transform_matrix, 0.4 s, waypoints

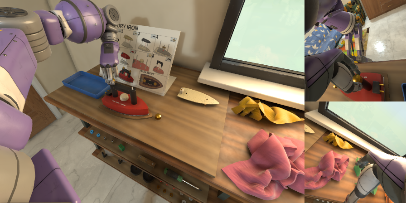R 462 -202 218, 0 0 -100, 100 0 0, 96, tips 15 -12 123, 21 106 124, 4 106 125, -13 107 122. L 418 485 147, 0 0 -100, 69 72 0, 19, tips 15 -27 125, 24 -61 126, 7 -62 126, -10 -40 66. Base. Head 41 43. Camera 175 54 458, 55 48 -68, 65 -76 0
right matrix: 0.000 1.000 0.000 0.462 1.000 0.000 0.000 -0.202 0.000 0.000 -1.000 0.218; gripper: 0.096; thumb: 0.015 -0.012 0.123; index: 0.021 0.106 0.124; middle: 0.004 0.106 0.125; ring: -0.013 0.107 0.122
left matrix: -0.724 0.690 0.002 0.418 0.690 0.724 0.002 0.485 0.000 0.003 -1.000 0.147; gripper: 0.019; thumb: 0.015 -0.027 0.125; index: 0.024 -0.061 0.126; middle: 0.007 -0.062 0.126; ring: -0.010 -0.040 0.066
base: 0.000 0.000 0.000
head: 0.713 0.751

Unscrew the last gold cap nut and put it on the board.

right matrix: 0.000 1.000 -0.001 0.462 1.000 0.000 0.000 -0.202 0.000 -0.001 -1.000 0.218
left matrix: -0.938 0.345 0.001 0.419 0.345 0.938 0.004 0.485 0.001 0.004 -1.000 0.147; gripper: 0.002; thumb: 0.016 -0.043 0.121; index: 0.023 -0.055 0.123; middle: 0.006 -0.056 0.123; ring: -0.010 -0.040 0.063
head: 0.712 0.751
